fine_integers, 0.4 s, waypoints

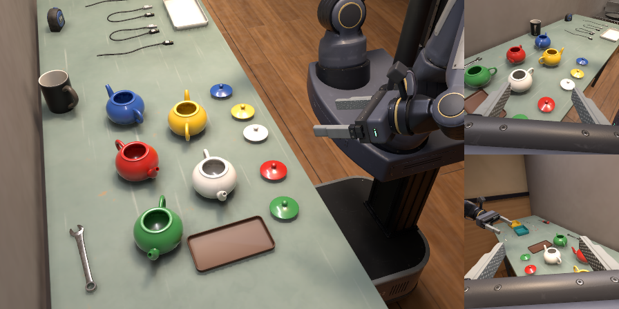R 312 -146 351, 51 85 -7, 86 -51 2, 110. L 340 280 241, 60 -69 -40, -77 -63 -5, 91. Camera 724 883 815, -21 -69 -70, -95 31 -2
31179,-14632,35122,-16573,-9570,-15592,11000,34004,28027,24141,20841,-10333,13943,9088

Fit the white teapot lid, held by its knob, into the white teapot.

31181,-14696,35105,-16564,-9568,-15593,11000,36473,16314,19255,23003,-11942,10648,6981
